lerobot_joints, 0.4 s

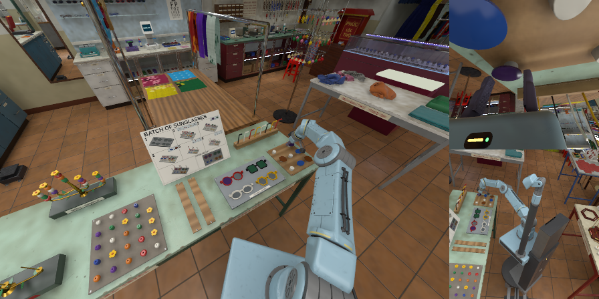R joints 15 76 32 42 -36 61 -60, 815 -19 30, 25 24 -94, -69 72 0, 53. Torso joints 550. Base. Head 15 46. Camera 18 205 713, 67 18 -72, 26 -97 0
{"j1.pos": 15.0, "j2.pos": 76.4, "j3.pos": 32.5, "j4.pos": 41.7, "j5.pos": -35.8, "j6.pos": 61.4, "j7.pos": -60.3, "grip.pos": 74, "t1.pos": 550.5, "forward.pos": 0.0, "left.pos": 0.0, "turn_left.pos": 0.0, "pan.pos": 14.8, "tilt.pos": 45.9}

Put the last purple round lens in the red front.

{"j1.pos": 15.0, "j2.pos": 76.4, "j3.pos": 32.5, "j4.pos": 41.6, "j5.pos": -35.8, "j6.pos": 61.4, "j7.pos": -60.3, "grip.pos": 61, "t1.pos": 550.5, "forward.pos": 0.0, "left.pos": 0.0, "turn_left.pos": 0.0, "pan.pos": 14.6, "tilt.pos": 46.0}
